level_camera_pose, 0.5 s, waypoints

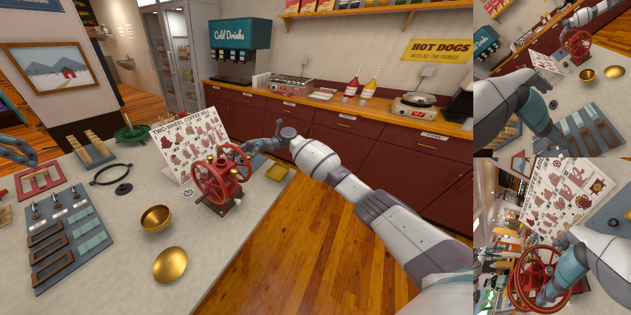R 22 422 572, -63 0 -78, -70 43 57, 119, tips 22 -12 152, 33 130 154, 9 126 154. L -608 265 284, 0 100 1, -66 1 -75, 119, tips 22 14 152, 33 -128 154, 9 -130 155. Base. Head -22 37. Camera 600, 0 61 80, 100 0 0
R505605393437500422430543557119t500500500i500500500m500500500 L348566321500600501434501425119t500500500i500500500m500500500 B500500500 E500500

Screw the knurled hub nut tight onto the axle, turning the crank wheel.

R506605396437509423433543560116t499502500i500494501 Li500499500
